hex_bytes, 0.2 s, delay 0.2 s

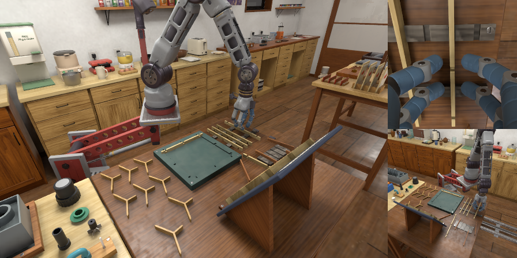R 220 494 879, -1 100 0, 77 1 64, 20, tips 19 -18 146, 18 18 147, -18 18 147, -18 -18 147. Base. Camera 1335, -1 50 86, 100 2 0

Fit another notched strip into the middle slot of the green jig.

8077FB82D800800800F418008208008007DC8018007D0801800824801800800800
